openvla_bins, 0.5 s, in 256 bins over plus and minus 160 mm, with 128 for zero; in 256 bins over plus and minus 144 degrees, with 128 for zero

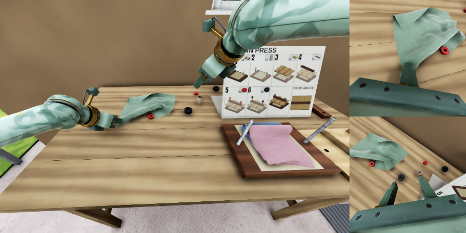R 100 -132 416, -23 21 95, 66 -68 31, 56. L -245 17 507, 25 13 96, 93 24 -27, 0. Base. Head -3 41. Camera 364, 0 -75 -66

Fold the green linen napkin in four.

128 128 128 128 128 128 130 129 103 108 120 126 130 53 128 128 128 128 128
